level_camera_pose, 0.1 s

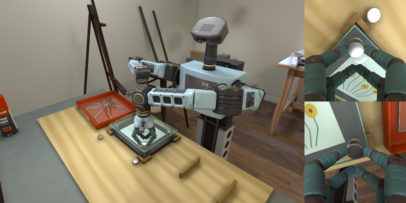R -65 530 916, 0 100 0, -42 0 91, 21, tips 18 -19 131, 19 19 131, -19 5 126, -19 -6 127. L -44 530 640, 0 100 0, -100 0 7, 22, tips 18 19 131, 19 -18 131, -19 -3 126, -19 8 127. Base. Camera 613, -1 47 88, 100 2 0
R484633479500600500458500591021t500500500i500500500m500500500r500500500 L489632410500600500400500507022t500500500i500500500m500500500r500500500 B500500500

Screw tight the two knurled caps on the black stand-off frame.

R484632476500600500525500597006t500519493i500472487m500488494r500512493 L492632409500600500426500567007t500482493i500527488m500513493r500487493
